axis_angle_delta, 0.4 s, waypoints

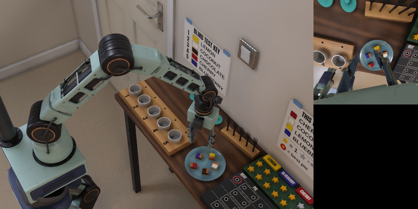R 513 -209 900, 0 0 -100, 46 -89 0, 60. Base. Camera -136 -929 2164, 36 57 -74, 83 -56 -2

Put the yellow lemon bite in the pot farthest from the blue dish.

position: 2.5 -4.7 -2.7; rotation: -0.02 -0.01 1.00 13.4
